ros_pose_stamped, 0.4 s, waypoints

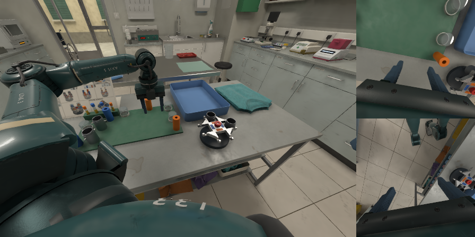R 370 -190 332, 0 0 -100, 0 100 0, 110. L 391 389 168, 0 0 -100, 74 -67 1, 64. Base. Head 35 41. Camera 98 48 490, 62 43 -66, 57 -82 0
right_pose: {position: {x: 0.3704, y: -0.1902, z: 0.3322}, orientation: {x: 0.000, y: -1.000, z: 0.000, w: 0.001}}
right_gripper: {position: 0.1100}
left_pose: {position: {x: 0.3913, y: 0.3886, z: 0.1685}, orientation: {x: 0.913, y: 0.407, z: 0.001, w: 0.003}}
left_gripper: {position: 0.0637}
base: {forward: 0.0000, left: 0.0000, turn_left: 0.000}
head: {pan: 0.610, tilt: 0.714}

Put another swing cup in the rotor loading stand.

right_pose: {position: {x: 0.3704, y: -0.1902, z: 0.3322}, orientation: {x: 0.000, y: -1.000, z: 0.000, w: 0.000}}
left_pose: {position: {x: 0.2866, y: 0.4947, z: 0.1660}, orientation: {x: 0.966, y: 0.258, z: -0.002, w: 0.000}}
base: {forward: 0.0001, left: 0.0000, turn_left: 0.000}
head: {pan: 0.609, tilt: 0.714}
